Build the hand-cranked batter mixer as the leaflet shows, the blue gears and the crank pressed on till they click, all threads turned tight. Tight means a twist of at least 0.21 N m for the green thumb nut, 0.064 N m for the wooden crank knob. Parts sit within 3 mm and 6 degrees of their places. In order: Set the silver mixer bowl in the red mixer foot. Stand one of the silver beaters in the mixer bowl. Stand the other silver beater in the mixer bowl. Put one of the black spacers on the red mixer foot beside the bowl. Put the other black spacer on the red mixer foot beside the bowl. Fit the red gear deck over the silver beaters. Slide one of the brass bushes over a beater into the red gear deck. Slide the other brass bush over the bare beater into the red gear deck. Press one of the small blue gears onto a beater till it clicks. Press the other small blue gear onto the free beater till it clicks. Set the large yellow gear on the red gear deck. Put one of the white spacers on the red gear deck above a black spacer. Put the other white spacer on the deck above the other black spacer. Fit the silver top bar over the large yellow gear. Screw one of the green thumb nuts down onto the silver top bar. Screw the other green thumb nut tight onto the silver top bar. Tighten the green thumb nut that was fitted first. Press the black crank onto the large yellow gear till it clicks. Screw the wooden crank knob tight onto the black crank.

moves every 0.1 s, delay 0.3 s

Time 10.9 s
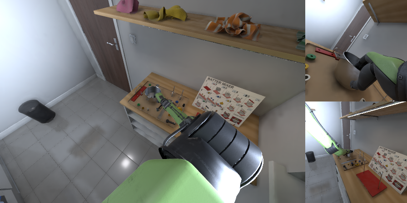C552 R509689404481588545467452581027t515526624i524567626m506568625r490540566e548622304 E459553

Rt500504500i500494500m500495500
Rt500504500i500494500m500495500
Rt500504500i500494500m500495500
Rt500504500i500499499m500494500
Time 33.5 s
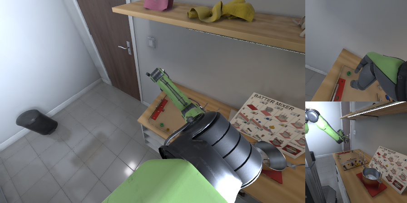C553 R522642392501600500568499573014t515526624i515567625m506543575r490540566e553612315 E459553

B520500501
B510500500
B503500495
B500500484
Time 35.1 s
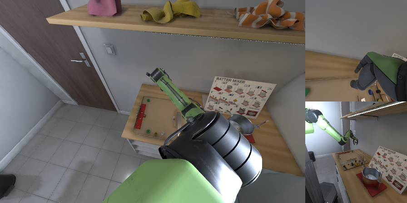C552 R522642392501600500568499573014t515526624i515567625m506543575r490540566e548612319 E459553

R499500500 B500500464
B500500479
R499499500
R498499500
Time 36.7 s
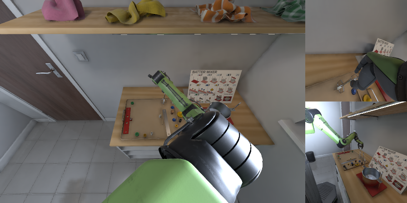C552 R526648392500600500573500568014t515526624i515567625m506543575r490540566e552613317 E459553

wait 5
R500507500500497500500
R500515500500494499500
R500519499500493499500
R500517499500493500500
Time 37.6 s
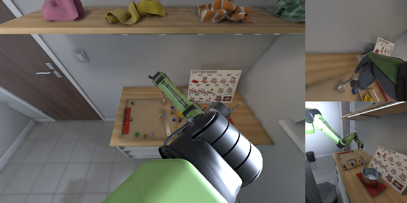C552 R526649392500600500573500569014t515526624i515567625m506543575r490540566e552613316 E459553

R500515499500494500500
R500511500500496500500
R500506500
hold
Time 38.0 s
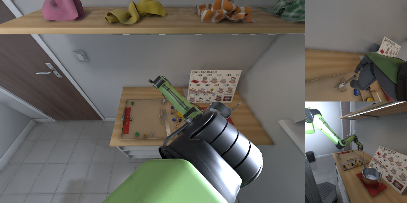C552 R526656392501600500565500576014t515526624i515567625m506543575r490540566e554615313 E459553

hold
Rt500505500i500497500
Rt500506500i500496500
Ri500496500
Rt500505500i500496500
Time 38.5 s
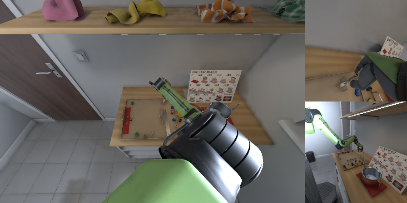C552 R526658392500600500564500577014t515526624i515567625m506543575r490540566e554615312 E459553

Rt500504500i500496500
Rt500505500i500496500
Rt500505500i500495500
Rt500505500i500495500
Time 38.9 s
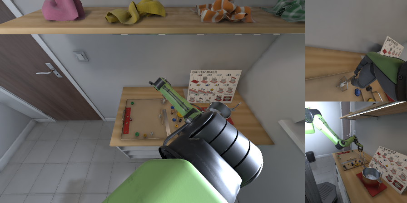C552 R526658392500600500564500577006t515532624i516563625m506543574r490540566e554615312 E459553

Rt500505500i501495500
Rt500502499i500498499
Rt501506497i501494497m500500498r500500499
Rt501509496i502491496m500500497r500500497
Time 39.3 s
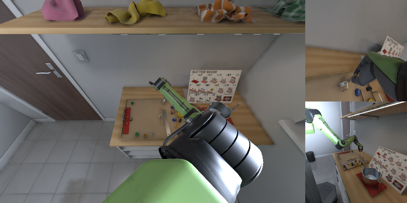C552 R526658392500600500564500577000t515537625i516558626m506543574r490540566e554615312 E459553

Rm500500497
Ri501492498m500500497r500500497
Rm500500497r500500497
Rm500500497
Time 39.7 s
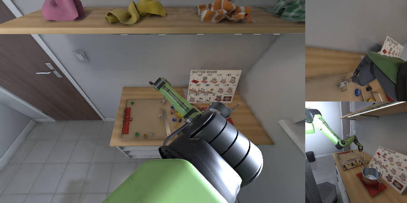C552 R526658392500600500564500577000t515538624i516557625m506543573r490540565e554615312 E459553

Rt500505498i501495498m500500497r500500497
R500497500t500503499i501497499m500500497r500501498
R499486500500504500500
R499471501500509500500i500497499m500500499r500501500
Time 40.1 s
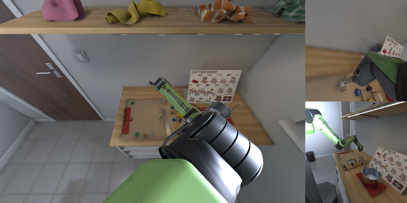C552 R526658392500600500564500577000t515539624i516556625m506544569r490540561e554615312 E459553

R500457503501509499500
R501450506502506498500
R502447510502503497500
R504449513502501497500
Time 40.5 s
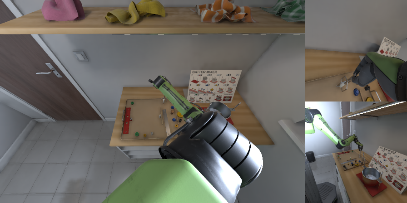C552 R526653392500600500568500573000t515538624i516557625m506544567r490541559e553614314 E459553

R506454514502501498500t501505499i501496499m500500501
R507460514502501498500t501506498i501495498m500501500
R507467512t501507498i501493498m500501499r500501499
R507473511501500499500t500504499i500496499m500500499
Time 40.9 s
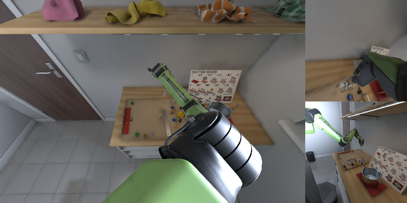C552 R527632396503600503572496569000t515538624i516557625m506544567r490542559e552608322 E459553

R506480508501500499500t500503499r499500500
R505485505501499499500m500499501r500499501
R503491502
hold
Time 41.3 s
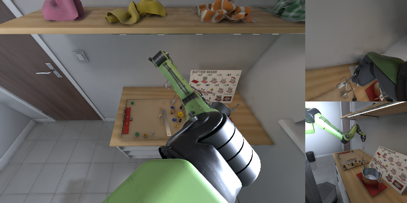C552 R529618401506600505572493569000t515539624i516557625m506545566r490542559e551601328 E459553

hold
R500500500500500500500
B500500499
B500500493
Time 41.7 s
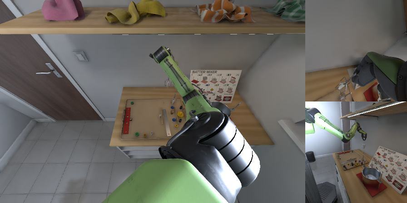C552 R531614403507600506572491569000t515538624i516557625m506544567r490541559e551599330 E459553

B500500481
B500500466
R502500499 B500500453
B500500442
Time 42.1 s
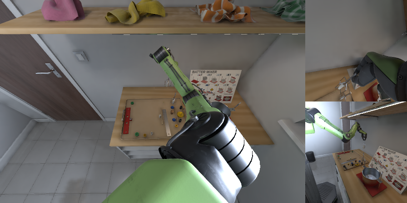C552 R531614403507600505572491569000t515538624i516557625m506544567r490541559e552599329 E459553

R501500500500500500500 B500500433
R500500500 B500500426
B500500421
R501499499 B500500419
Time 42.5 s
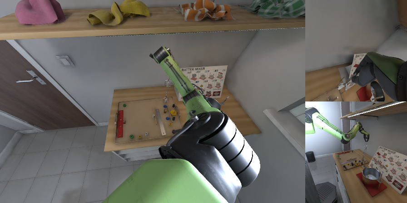C552 R531614403507600505572491569000t515538624i516557625m506544567r490541559e552599329 E459553

B500500420
B500500424
B500500430
R499500500 B500500438
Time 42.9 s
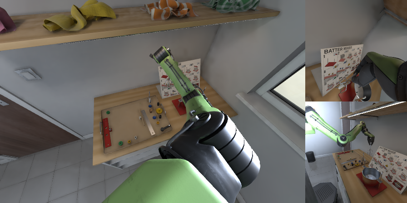C552 R531614403507600505572491569000t515538624i516557625m506544567r490541559e552599329 E459553

B500500448
R499500499 B500500461
B500500475
R498500499 B500500488
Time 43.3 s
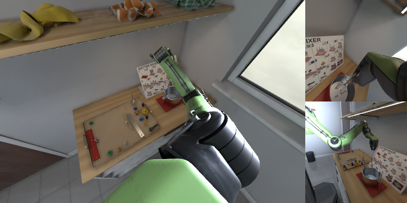C552 R531614403507600505572491569000t515538624i516557625m506544567r490541559e552599329 E459553

R498499500
hold
hold
hold
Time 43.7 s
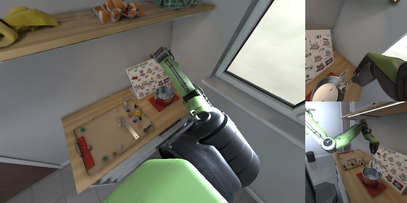C552 R531614403507600505572491569000t515538624i516557625m506544567r490541559e551599329 E459553

R501509505500500501500
R501519511499500502500
R503529514
R505532514499500501500
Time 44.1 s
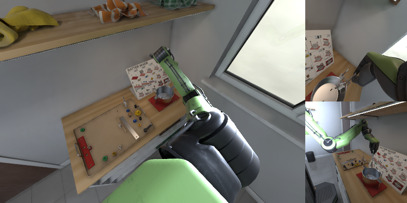C552 R531614403507600505572491569000t515538624i516557625m506544567r490541559e551599329 E459553

R506532510t500504499i501495498
R505529507500500501500t500505499i501494498
R504526503500500501500t500504499i501495498m500501499r500501499
R502522502i500497499m500501500
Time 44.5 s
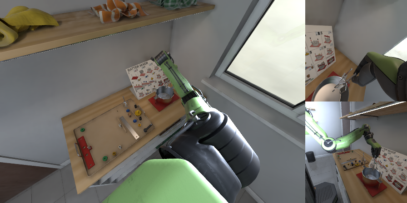C552 R532624408505600504572494569000t515538624i516557625m506544567r490541559e550601329 E459553

R501518500500499500500r500500501
R500514500500498500500m500500501
R500508499
hold
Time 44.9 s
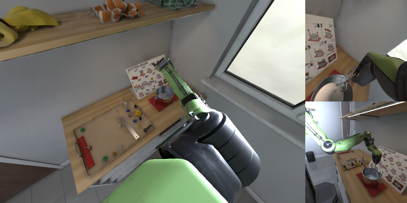C552 R534635410504600503572495569000t515538624i516556625m507544566r490542559e550603327 E459553

R499499500
hold
hold
hold
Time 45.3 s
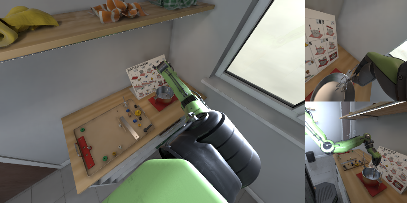C552 R534639410504600503571495570000t515538624i516557625m507544567r490542560e550605326 E459553

R500502499500503501500
R500505498500505502500
R499508498
R499509498500501501500
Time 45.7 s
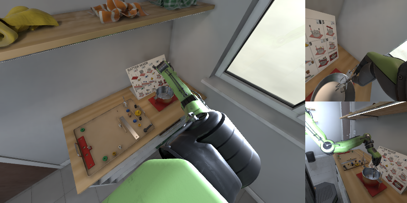C552 R534639410504600503571495570000t515538624i516557625m507544567r490542560e550604326 E459553

R500506499
hold
hold
hold
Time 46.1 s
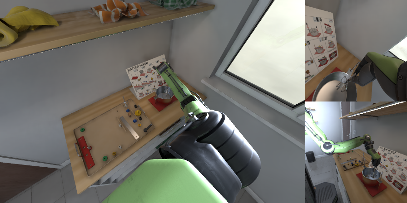C552 R534642409501600503574497567000t515538624i516557625m507544567r490542560e549605325 E459553

R500504499501499500500
R500508499
R500509499501499500500
R499506500500499500500
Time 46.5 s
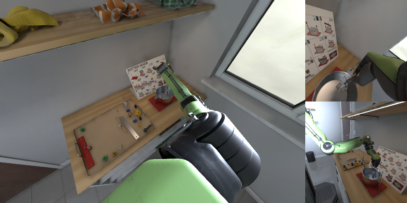C552 R534643409501600503574497567000t515538624i516557625m507544567r490542560e549605325 E459553

R499504500500499500500
hold
hold
R500499500
